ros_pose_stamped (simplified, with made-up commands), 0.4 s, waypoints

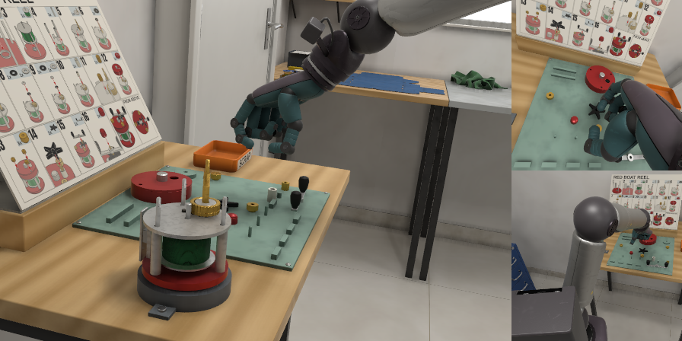R 497 -280 107, 17 24 -96, 79 -62 -2, 14, tips 17 26 106, 18 68 108, 6 43 74, -10 40 66, -21 39 59. Base. Camera 588 554 339, -10 -95 -29, -99 8 8
pose: {position: {x: 0.4970, y: -0.2801, z: 0.1066}, orientation: {x: -0.890, y: -0.431, z: -0.128, w: 0.072}}
gripper: {position: 0.0143}
thumb: {thumb_x: 0.0169, thumb_y: 0.0263, thumb_z: 0.1060}
index: {index_x: 0.0176, index_y: 0.0677, index_z: 0.1080}
middle: {middle_x: 0.0062, middle_y: 0.0434, middle_z: 0.0743}
ring: {ring_x: -0.0099, ring_y: 0.0402, ring_z: 0.0661}
little: {little_x: -0.0214, little_y: 0.0390, little_z: 0.0594}
base: {forward: 0.0000, left: 0.0000, turn_left: 0.000}

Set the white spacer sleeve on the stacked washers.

pose: {position: {x: 0.4592, y: -0.3714, z: 0.0288}, orientation: {x: -0.780, y: -0.605, z: -0.124, w: 0.098}}
gripper: {position: 0.0146}
thumb: {thumb_x: 0.0170, thumb_y: 0.0261, thumb_z: 0.1065}
index: {index_x: 0.0176, index_y: 0.0678, index_z: 0.1081}
middle: {middle_x: 0.0062, middle_y: 0.0434, middle_z: 0.0745}
ring: {ring_x: -0.0099, ring_y: 0.0402, ring_z: 0.0660}
little: {little_x: -0.0212, little_y: 0.0390, little_z: 0.0594}
base: {forward: 0.0000, left: 0.0001, turn_left: 0.000}
